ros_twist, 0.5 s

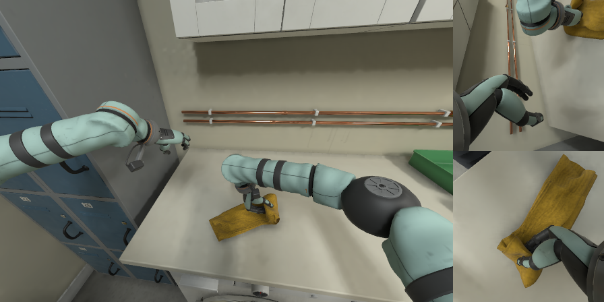R 514 -10 34, 24 -84 -49, -14 47 -87, 9, tips 13 27 105, 18 49 106, 3 49 106. L 524 298 225, 47 34 -81, -67 74 -8, 39, tips 12 -13 105, 18 -65 105, 3 -65 106. Base. Head 15 24. Camera 168 25 480, 81 23 -54, 25 -97 -4

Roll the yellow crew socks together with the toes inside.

right_twist: {linear: {x: -0.003, y: 0.010, z: -0.008}, angular: {x: 0.15, y: 0.04, z: 0.06}}
right_gripper: {position: 0.016}
right_thumb: {thumb_x: 0.000, thumb_y: -0.012, thumb_z: 0.000}
right_index: {index_x: 0.000, index_y: 0.012, index_z: -0.002}
right_middle: {middle_x: 0.000, middle_y: 0.010, middle_z: 0.001}
left_twist: {linear: {x: 0.000, y: 0.000, z: 0.000}, angular: {x: 0.00, y: 0.00, z: 0.00}}
left_gripper: {position: 0.039}
left_thumb: {thumb_x: 0.000, thumb_y: 0.000, thumb_z: 0.000}
left_index: {index_x: 0.000, index_y: 0.000, index_z: 0.000}
left_middle: {middle_x: 0.000, middle_y: 0.000, middle_z: 0.000}
cmd_vel: {linear: {x: 0.000, y: 0.000}, angular: {z: 0.000}}
head: {pan: 0.00, tilt: 0.00}
